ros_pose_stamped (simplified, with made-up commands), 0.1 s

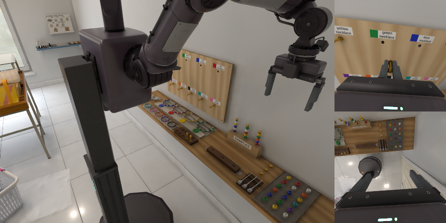R 370 -506 522, 0 0 -100, 0 -100 0, 110. L 567 294 369, 98 -6 -18, -6 -100 2, 11. Base. Camera -214 -731 793, 48 71 -51, 82 -57 -2
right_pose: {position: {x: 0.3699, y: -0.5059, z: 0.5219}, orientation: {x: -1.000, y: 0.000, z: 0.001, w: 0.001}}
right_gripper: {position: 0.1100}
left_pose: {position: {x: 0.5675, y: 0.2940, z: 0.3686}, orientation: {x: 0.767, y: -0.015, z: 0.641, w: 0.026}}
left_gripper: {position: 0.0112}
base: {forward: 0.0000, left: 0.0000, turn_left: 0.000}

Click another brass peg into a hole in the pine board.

right_pose: {position: {x: 0.3700, y: -0.5058, z: 0.5219}, orientation: {x: -1.000, y: 0.000, z: 0.001, w: 0.001}}
left_pose: {position: {x: 0.5842, y: 0.3141, z: 0.3894}, orientation: {x: 0.721, y: -0.001, z: 0.693, w: 0.002}}
left_gripper: {position: 0.0002}
